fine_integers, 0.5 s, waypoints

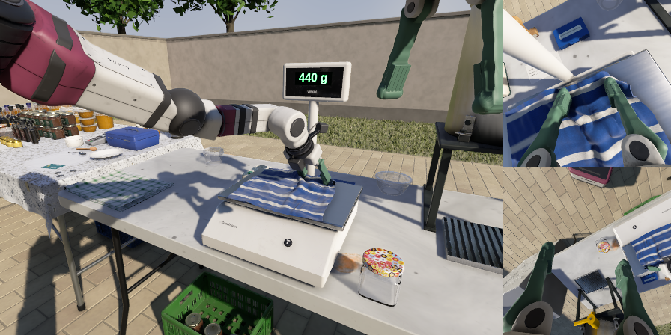R 522 71 387, 0 0 -100, 0 100 0, 100. L 623 493 126, 52 33 -79, 56 -83 2, 57. Camera 279 -155 415, 23 91 -35, 97 -25 -2
52150,7109,38690,-9,31410,7,10000,62303,49261,12564,-26927,-8282,-9379,5659

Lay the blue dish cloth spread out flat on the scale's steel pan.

52196,7205,38660,-7,31413,-4,10000,63347,47533,12329,-27149,-7635,-9713,5682
